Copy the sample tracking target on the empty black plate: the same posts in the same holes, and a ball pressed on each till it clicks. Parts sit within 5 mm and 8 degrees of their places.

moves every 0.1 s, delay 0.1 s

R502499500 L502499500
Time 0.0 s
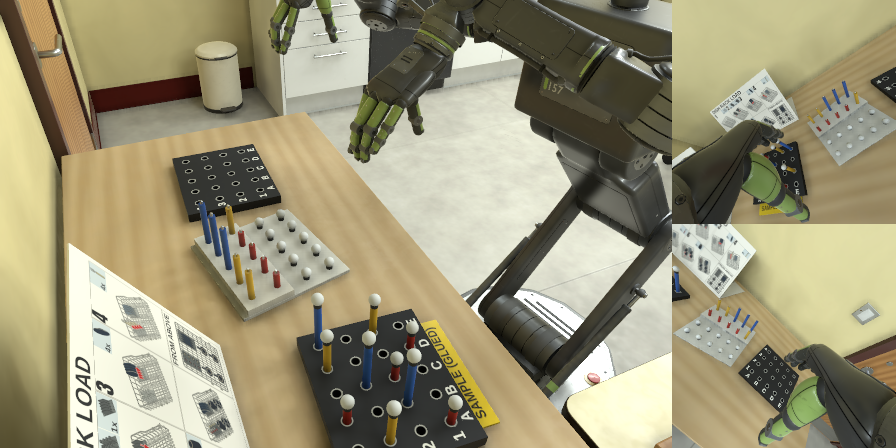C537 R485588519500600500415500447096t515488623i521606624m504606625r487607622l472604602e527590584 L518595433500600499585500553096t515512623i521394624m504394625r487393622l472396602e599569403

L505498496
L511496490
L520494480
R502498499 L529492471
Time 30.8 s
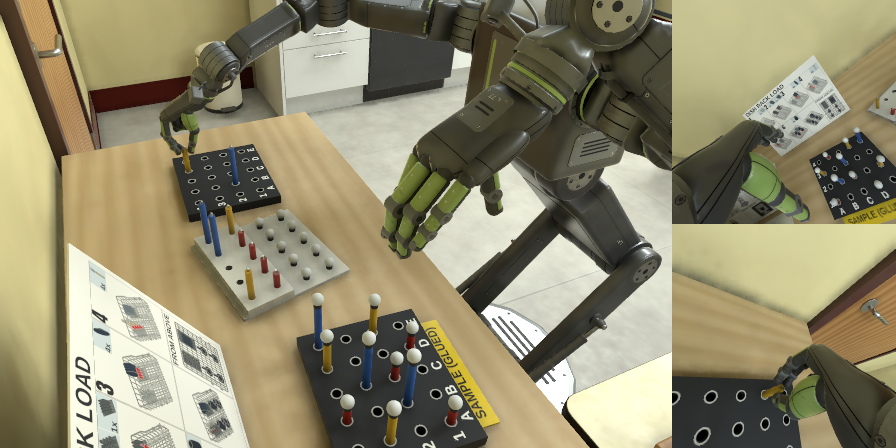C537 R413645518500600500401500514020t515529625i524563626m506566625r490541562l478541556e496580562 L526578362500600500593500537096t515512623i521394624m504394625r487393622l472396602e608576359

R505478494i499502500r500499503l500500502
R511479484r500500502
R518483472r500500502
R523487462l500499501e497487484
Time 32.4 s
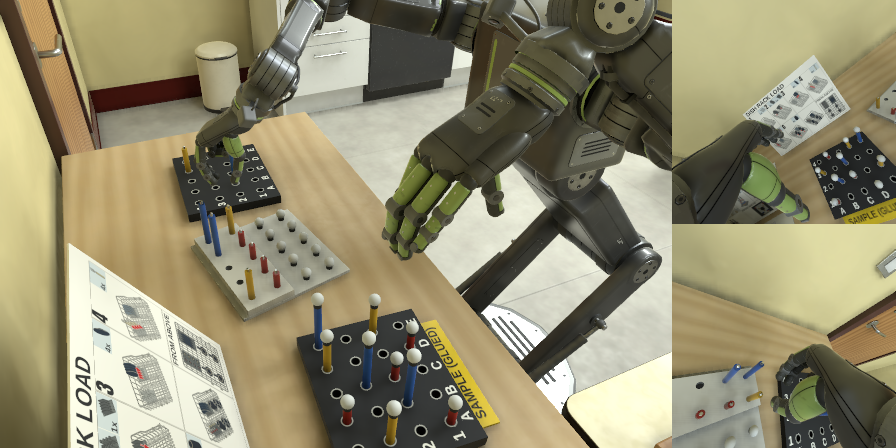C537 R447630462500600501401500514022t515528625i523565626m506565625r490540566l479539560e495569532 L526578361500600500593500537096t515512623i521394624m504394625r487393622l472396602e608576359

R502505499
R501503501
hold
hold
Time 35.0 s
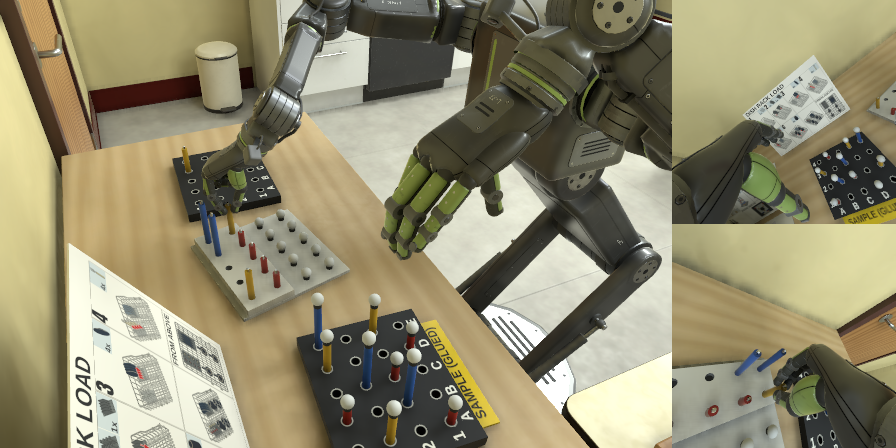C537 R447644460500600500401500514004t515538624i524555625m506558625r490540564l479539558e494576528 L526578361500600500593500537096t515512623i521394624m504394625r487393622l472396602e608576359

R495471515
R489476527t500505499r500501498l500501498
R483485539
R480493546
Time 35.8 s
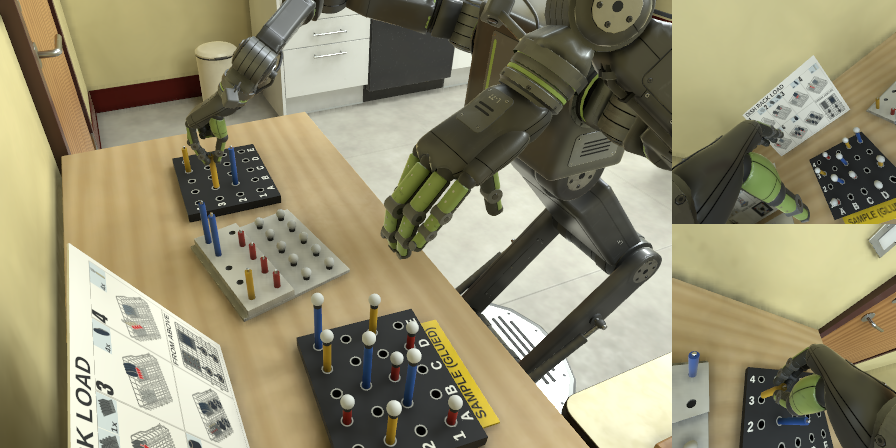C537 R435634489500600500401500514004t515538625i524556626m506558625r490541561l479540555e495570551 L526578361500600500593500537096t515512623i521394624m504394625r487393622l472396602e608576359

R489501552
R493502552
R496502552
R498503553
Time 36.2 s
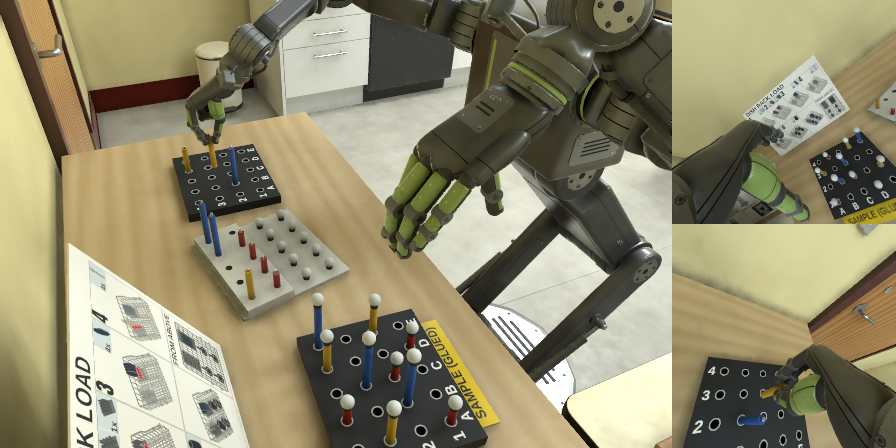C537 R431635511500600500401500514004t515538625i524556626m506558625r490541561l479540555e499572567 L526578362500600500593500537096t515512623i521394624m504394625r487393622l472396602e608576359

R499504552e518503534
R500506546
R500507538
R500510525
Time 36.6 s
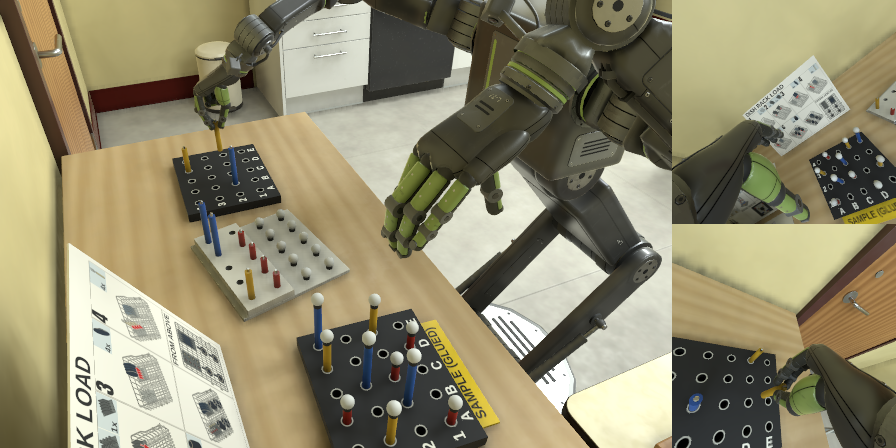C537 R430638531500600500401500514004t515538625i524556626m506558625r490541561l479540555e506574582 L526578362500600500593500537096t515512623i521394624m504394625r487393622l472396602e608576359

R501510512
R501507504
R501503501
hold
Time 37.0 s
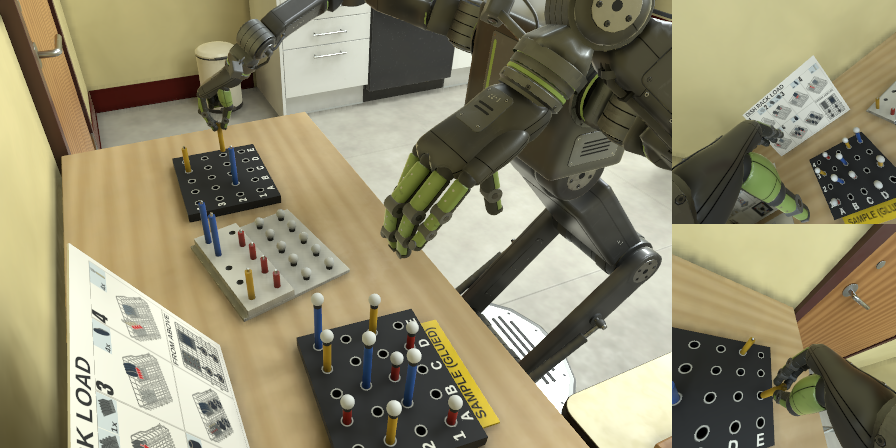C537 R430642537500600500401500514004t515538625i524556626m506558625r490541561l479540555e509576586 L526578362500600500593500537096t515512623i521394624m504394625r487393622l472396602e608576359

R501499500
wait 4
R501499499
hold
hold
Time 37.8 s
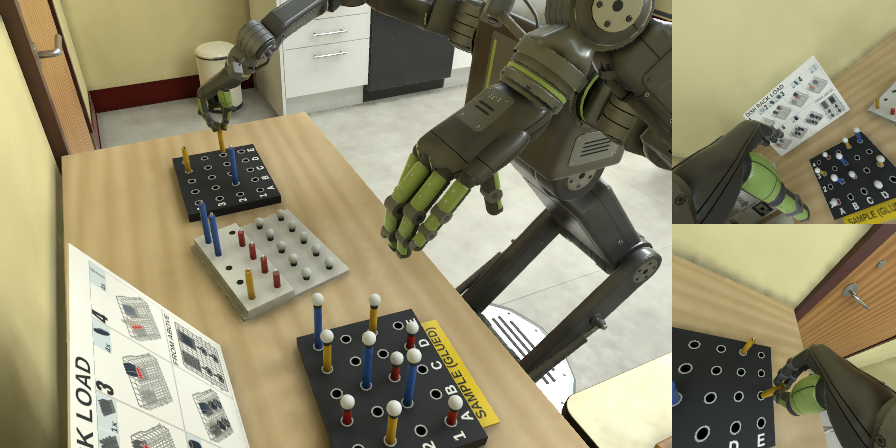C537 R430642536500600500401500514004t515538625i524556626m506558625r490541561l479540555e508577586 L526578362500600500593500537096t515512623i521394624m504394625r487393622l472396602e608576359

hold
R501500500
R501502500
R500504500
R500504500
R501503500
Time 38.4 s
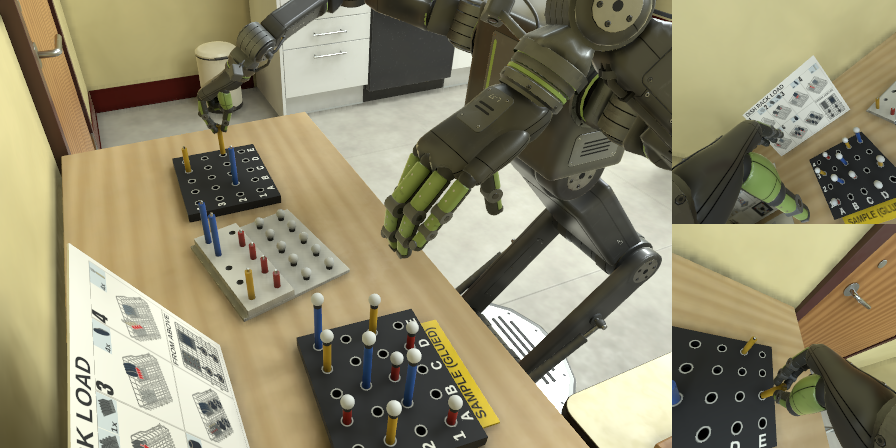C537 R430643536500600500401500514004t515538625i524556626m506558625r490541561l479540555e508577585 L526578362500600500593500537096t515512623i521394624m504394625r487393622l472396602e608576359

R501502501
R500501502
R500502502
R501502501
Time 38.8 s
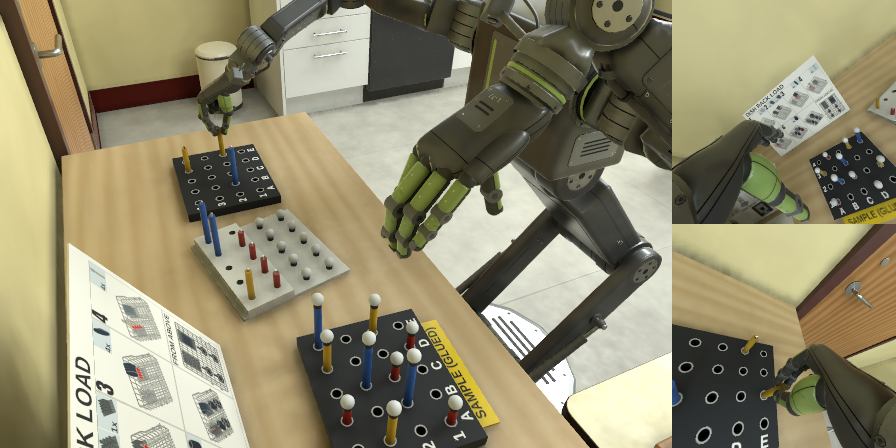C537 R430645536500600500401500514004t515538625i524556626m506558625r490541561l479540555e508578585 L526578362500600500593500537096t515512623i521394624m504394625r487393622l472396602e608576359

R501503500
R502503499
R502504500
R501503500
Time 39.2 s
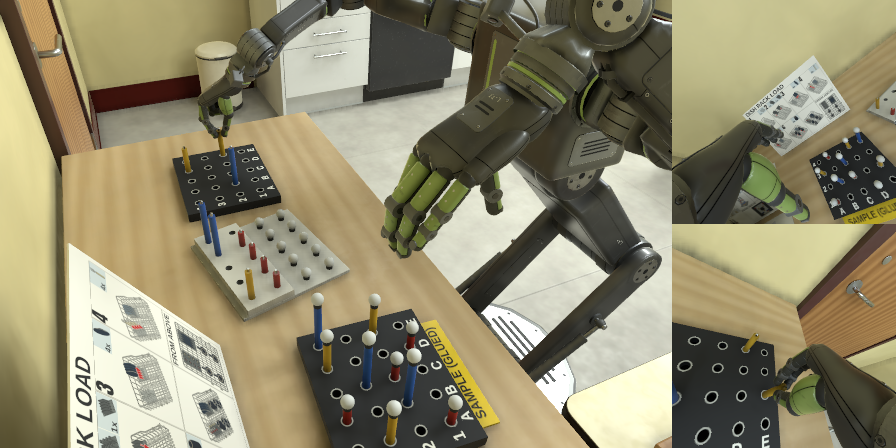C537 R430647536500600500401500514004t515538625i524556626m506558625r490541561l479540555e508578585 L526578362500600500593500537096t515512623i521394624m504394625r487393622l472396602e608576359

R501502500
R501500500
hold
hold
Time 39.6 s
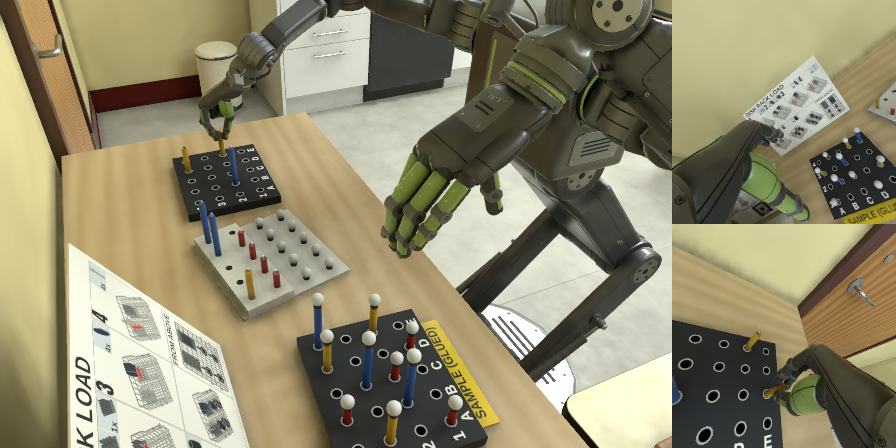C537 R430648536500600500401500514004t515538625i524556626m506558625r490541561l479540555e508579585 L526578362500600500593500537096t515512623i521394624m504394625r487393622l472396602e608576359

R501498500t500503499i500498500m500498500
R501497500t500501500i500499500m500499500
Rt500498500i500502500m500502500
R501496501t500496500i500504500m500504500
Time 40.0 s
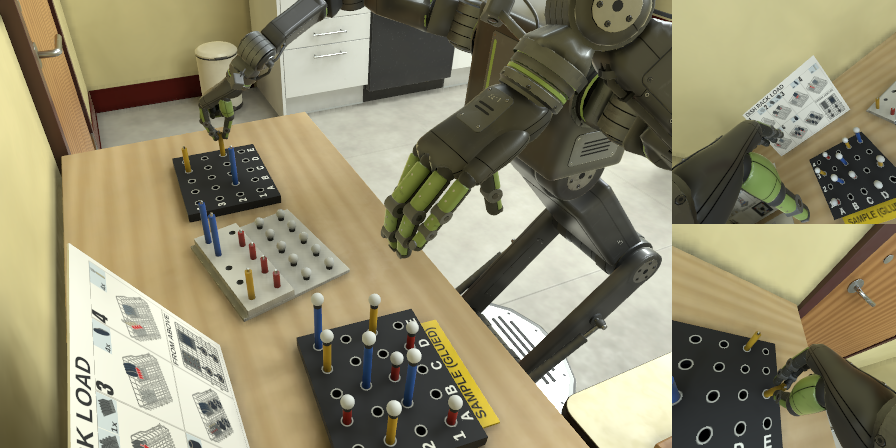C537 R430647536500600500401500514005t515537625i524556626m506558626r490541561l479540555e508578585 L526578362500600500593500537096t515512623i521394624m504394625r487393622l472396602e608576359

R501488501t500493499i501509500m500507499r500500501l500500501
R501480499t500491500i500509500m500508500r500500502l500500502
R502474494500499501500t500494500i500506500m500504500r500499503
R504471487500497500500m500501500r500500502l500500502
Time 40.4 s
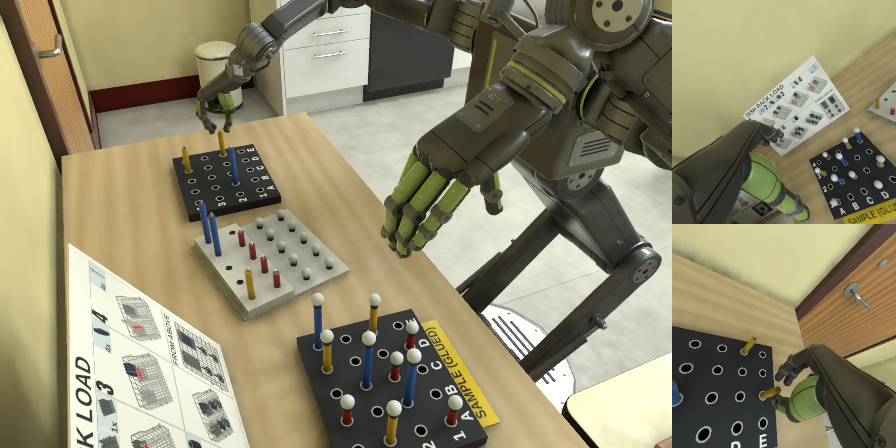C537 R430640535500600500401500513022t515529625i524565626m506567625r490540563l478540557e508576586 L526578362500600500593500537096t515512623i521394624m504394625r487393622l472396602e608576359

R508474473500496500500r500500502l500500502
R511479460500495500500r500500502e491486483
R513487452500493500500
R514491450500492500500
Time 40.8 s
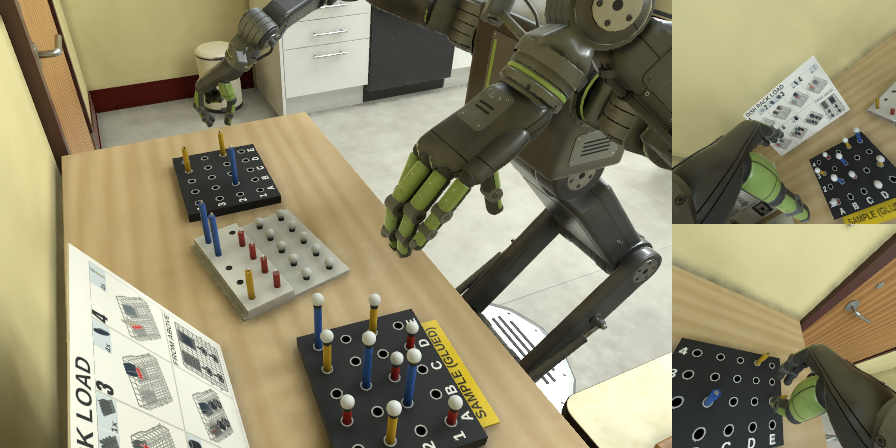C537 R434631520500600500400500506023t515528625i524566626m506566625r490540565l478540559e505571580 L526578362500600500593500537096t515512623i521394624m504394625r487393622l472396602e608576359

R515495449500492500500l501499501
R515497449500492500500
R514499449500491500500
R514498449499491500500e489494468
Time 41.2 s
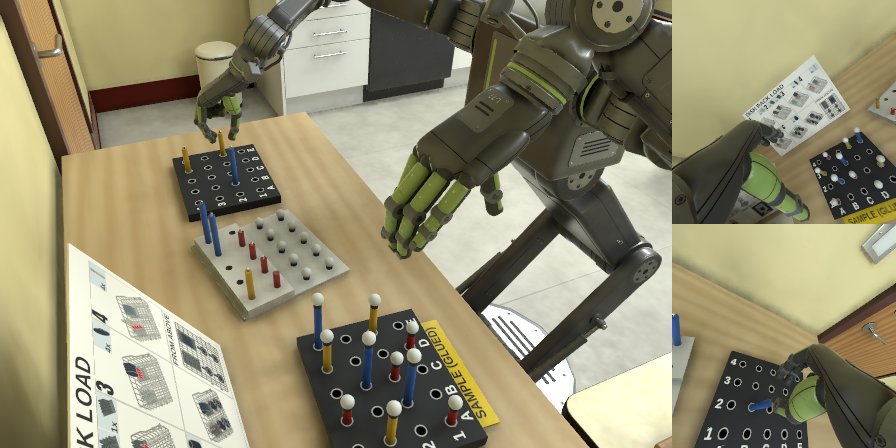C537 R440630498500600501400500493023t515528625i524566626m506566625r490540566l479539560e500570567 L526578362500600500593500537096t515512623i521394624m504394625r487393622l472396602e608576359

R514498449499490500500
R514498450500490500500
R515498449500490500500
R515498449499490500500
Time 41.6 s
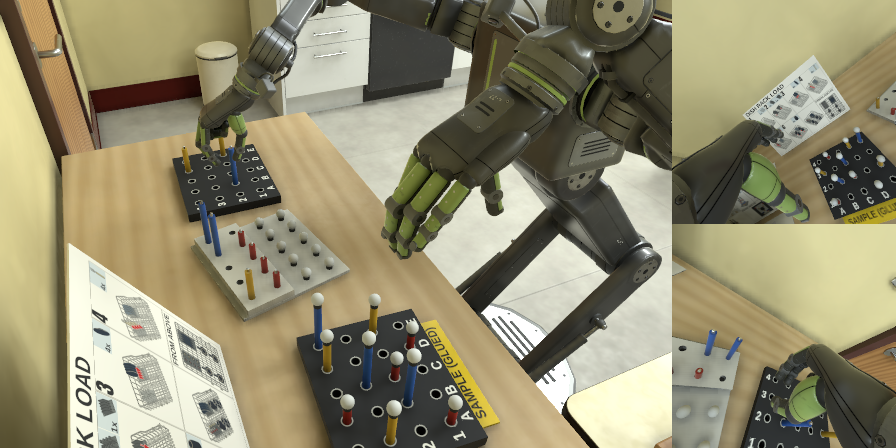C537 R446630475500600501402500479023t515528625i524566626m506566625r490540566l479539560e496568552 L526578361500600500593500537096t515512623i521394624m504394625r487393622l472396602e608576359

R514498450499490500500
R514499450499490500500
R514498450499490500500
R514498450499491500500
